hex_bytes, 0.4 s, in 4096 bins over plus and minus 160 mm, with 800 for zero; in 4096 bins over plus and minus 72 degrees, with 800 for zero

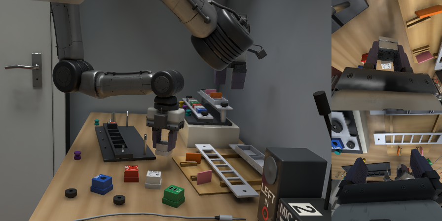R 202 115 994, 0 100 0, 34 0 -94, 94. L 12 284 868, 0 100 -1, 93 0 -37, 34. Camera 362, 1 21 98, 100 -6 0

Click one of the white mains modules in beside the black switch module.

800800800800800800000A0F51054F7FD8026F6FFF
